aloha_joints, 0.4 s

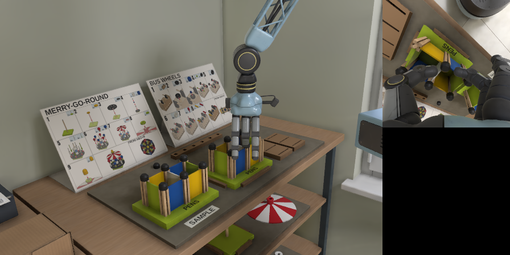R joints -1 45 31 115 -44 32 -85, 595 253 132, 0 0 -100, -84 54 0, 34, tips 0 -31 158, 30 107 169, 0 27 160, -30 109 169. Torso joints 619. Camera -377 848 627, 86 -36 -36, -40 -91 -5
[-0.014, 0.790, 0.536, 2.000, -0.763, 0.556, -1.481, 0.22, 0.000, -0.031, 0.158, 0.030, 0.107, 0.169, 0.000, 0.027, 0.160, -0.030, 0.109, 0.169, 0.619]

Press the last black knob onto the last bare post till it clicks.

[-0.027, 0.802, 0.584, 1.895, -0.709, 0.660, -1.517, 0.24, 0.000, -0.031, 0.157, 0.030, 0.122, 0.159, 0.000, 0.029, 0.160, -0.030, 0.123, 0.158, 0.619]
